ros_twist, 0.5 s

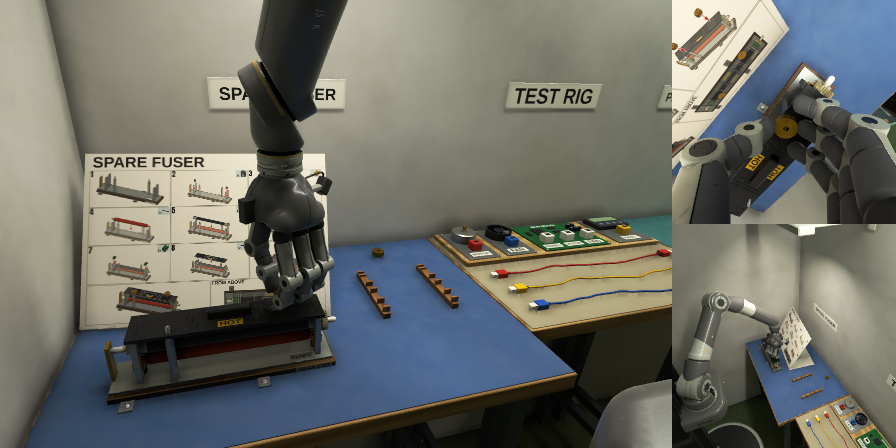R 545 296 117, 0 0 -100, -82 -57 0, 25, tips 0 -23 175, 30 18 177, 0 25 179, -30 16 177. Camera 31 351 440, 89 -23 -39, -24 -97 3

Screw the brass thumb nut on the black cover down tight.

twist: {linear: {x: -0.003, y: 0.001, z: 0.011}, angular: {x: 0.00, y: 0.00, z: 2.04}}
gripper: {position: 0.034}
thumb: {thumb_x: 0.000, thumb_y: -0.009, thumb_z: 0.000}
index: {index_x: 0.000, index_y: 0.014, index_z: 0.001}
middle: {middle_x: 0.000, middle_y: 0.007, middle_z: 0.000}
ring: {ring_x: 0.000, ring_y: 0.019, ring_z: 0.001}
